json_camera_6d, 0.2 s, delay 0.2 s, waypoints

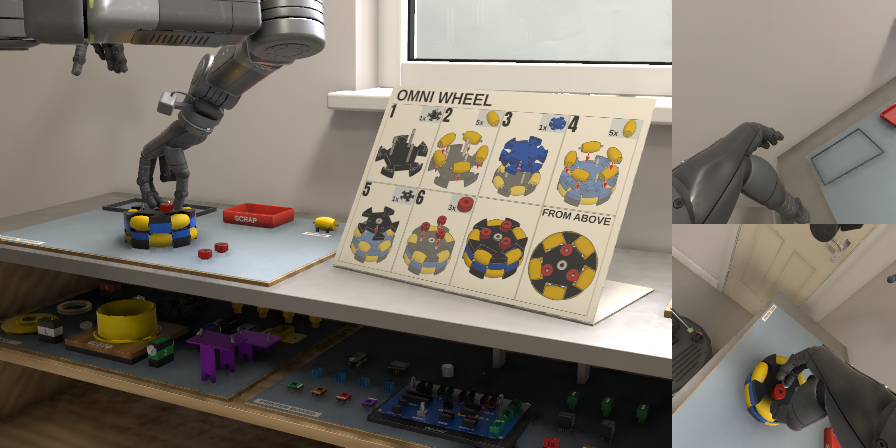R -277 -38 1438, 1 97 22, -86 -11 49, 31, tips 15 24 124, 24 69 125, 6 70 125, -10 40 66, -22 39 59. L -441 -292 1644, 1 98 22, -48 20 -86, 96, tips 15 12 123, 21 -106 124, 4 -106 125, -13 -107 122, -28 -104 102. Base. Camera 361, -1 -98 -22
{"right": {"position": [-0.277, -0.038, 1.438], "rotation": [-0.505, 0.196, -0.841, -0.863, -0.108, 0.493], "gripper": 0.031, "thumb": [0.015, 0.024, 0.124], "index": [0.024, 0.069, 0.125], "middle": [0.006, 0.070, 0.125], "ring": [-0.010, 0.040, 0.066], "little": [-0.022, 0.039, 0.059]}, "left": {"position": [-0.441, -0.292, 1.644], "rotation": [0.878, 0.101, -0.468, -0.479, 0.198, -0.855], "gripper": 0.096, "thumb": [0.015, 0.012, 0.123], "index": [0.021, -0.106, 0.124], "middle": [0.004, -0.106, 0.125], "ring": [-0.013, -0.107, 0.122], "little": [-0.028, -0.104, 0.102]}, "base": [0.000, 0.000, 0.000]}

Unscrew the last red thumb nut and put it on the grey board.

{"right": {"position": [-0.277, -0.038, 1.437], "rotation": [-0.502, 0.197, -0.842, -0.865, -0.105, 0.491], "gripper": 0.019, "thumb": [0.015, 0.031, 0.124], "index": [0.024, 0.064, 0.125], "middle": [0.006, 0.063, 0.125], "ring": [-0.010, 0.041, 0.065], "little": [-0.021, 0.039, 0.058]}, "left": {"position": [-0.441, -0.292, 1.643], "rotation": [0.878, 0.100, -0.468, -0.478, 0.196, -0.856], "gripper": 0.096, "thumb": [0.015, 0.012, 0.123], "index": [0.021, -0.106, 0.124], "middle": [0.004, -0.106, 0.125], "ring": [-0.013, -0.107, 0.122], "little": [-0.028, -0.104, 0.102]}, "base": [0.000, 0.000, 0.000]}
